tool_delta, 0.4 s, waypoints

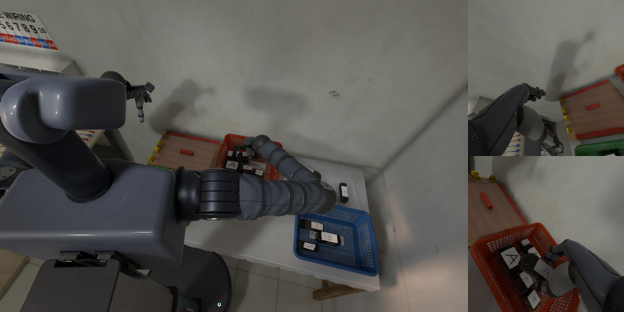R 84 860 652, 0 100 -1, -21 1 98, 29, tips 15 19 125, 23 65 125, 7 63 126, -10 43 55, -22 41 51. L -351 613 688, 0 100 0, 1 0 -100, 96, tips 15 12 123, 21 -106 124, 4 -106 125, -13 -107 122, -28 -104 102. Base. Camera 1780, 1 80 60, 100 -2 0

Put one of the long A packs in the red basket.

R416519540500499535485t502520496i499491498m499489496r500499500l501500501 B500500500
